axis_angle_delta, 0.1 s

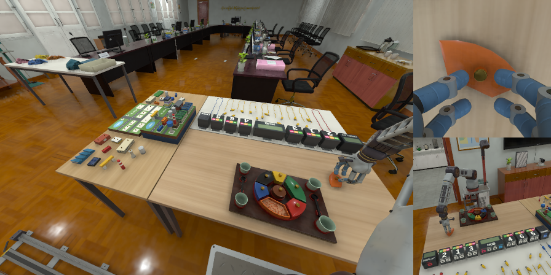R 807 -369 41, 0 0 -100, 100 8 0, 26, tips 18 -21 146, 18 21 147, -18 21 146, -18 -21 146. Base. Head 15 42. Camera 246 212 674, 71 19 -67, 26 -97 0

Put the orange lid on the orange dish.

position: 0.0 0.0 -0.8; rotation: -0.31 0.25 0.92 0.1; thumb: 0.0 0.0 0.0; index: 0.0 0.0 0.0; middle: 0.0 0.0 0.0; ring: 0.0 0.0 0.0
base: 0.0 0.0 0.0
head: 0.1 -0.1
